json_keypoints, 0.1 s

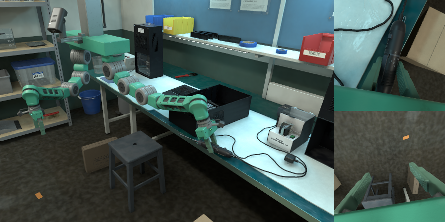R 470 77 684, 0 0 -100, 0 -100 0, 104. L -43 1016 768, -12 39 -91, 99 14 -7, 36. Base. Camera 799 1557 1454, -62 -65 -44, -72 69 1
{"right": {"points": [470.1, 77.0, 804.1, 470.2, 138.9, 684.1, 470.2, 14.9, 684.1]}, "left": {"points": [-28.1, 968.4, 877.6, -15.4, 1019.4, 766.2, -70.2, 1011.7, 770.2]}, "base": [0.0, 0.0, 0.000]}

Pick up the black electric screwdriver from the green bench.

{"right": {"points": [470.0, 77.3, 804.1, 470.0, 139.3, 684.1, 470.0, 15.3, 684.1]}, "left": {"points": [-28.3, 968.7, 878.6, -32.8, 1017.3, 768.5, -53.2, 1014.4, 770.0]}, "base": [-0.1, 0.0, 0.000]}
